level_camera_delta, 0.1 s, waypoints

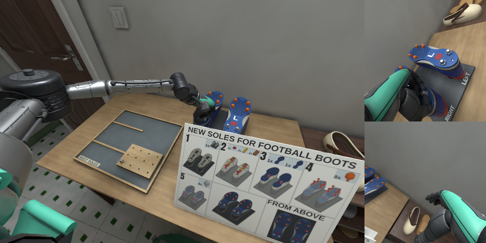R 463 4 208, 0 100 0, 34 0 94, 96, tips 15 -12 123, 21 106 124, 4 106 125, -13 107 122, -28 104 102. L 78 423 429, -1 100 -1, -84 -1 -55, 3, tips 17 -33 106, 18 -60 108, 6 -44 69, -10 -40 61, -21 -40 55. Base. Head 20 39. Camera 555, -3 71 71, 100 4 0

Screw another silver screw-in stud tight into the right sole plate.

R500499499500500500500 L500500500500539499497t501491495i502511494m500500497r500500497l500499498 B500500501 E499499
